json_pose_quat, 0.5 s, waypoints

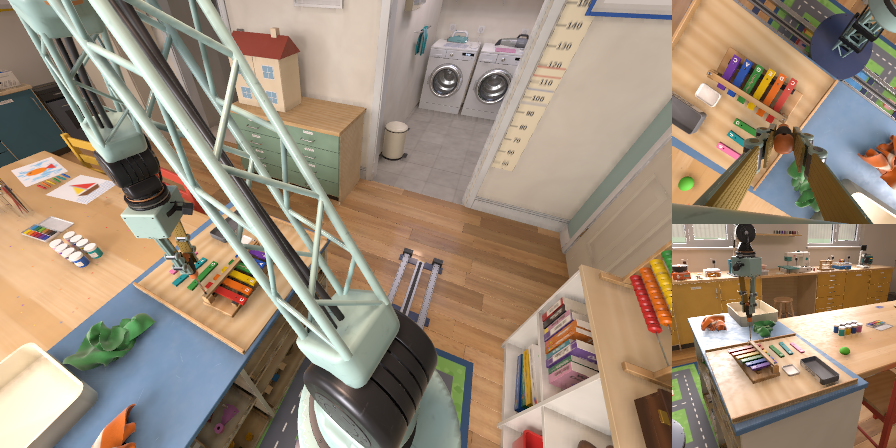R 639 -115 1006, 0 1 -100, -45 89 1, 32. Camera 17 136 1648, 32 -65 -69, -90 -44 0
{"arm": {"position": [0.639, -0.115, 1.006], "rotation": [0.002, -0.231, 0.973, 0.005], "gripper": 0.032}}

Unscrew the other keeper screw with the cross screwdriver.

{"arm": {"position": [0.640, -0.117, 1.005], "rotation": [0.001, -0.592, 0.806, 0.000], "gripper": 0.000}}
